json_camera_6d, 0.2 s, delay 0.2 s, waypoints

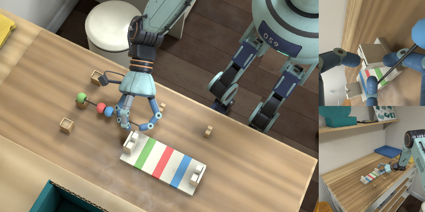R -72 60 1176, -16 99 7, 31 -2 95, 37, tips 0 -27 132, 23 13 133, -22 13 132. Camera 1178, 5 -39 -92
{"arm": {"position": [-0.072, 0.060, 1.176], "rotation": [-0.938, -0.168, 0.304, 0.311, -0.015, 0.950], "gripper": 0.037, "thumb": [0.000, -0.027, 0.132], "index": [0.023, 0.013, 0.133], "middle": [-0.022, 0.013, 0.132]}}

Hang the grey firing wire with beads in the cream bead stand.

{"arm": {"position": [-0.092, 0.051, 1.179], "rotation": [-0.934, -0.177, 0.311, 0.318, -0.010, 0.948], "gripper": 0.037, "thumb": [0.000, -0.027, 0.132], "index": [0.023, 0.013, 0.132], "middle": [-0.023, 0.014, 0.132]}}
